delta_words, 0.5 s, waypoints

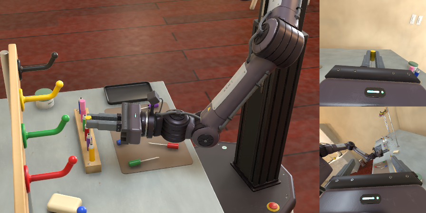R -201 588 1482, 35 7 -93, -87 39 -30, 110. L -145 791 1042, -100 -8 -5, -5 0 100, 14. Camera 1724, 2 58 81, 100 -3 0

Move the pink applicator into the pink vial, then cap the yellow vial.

R right 0 tipaway 0 L right 1 down 50 tipaway 0 close 14
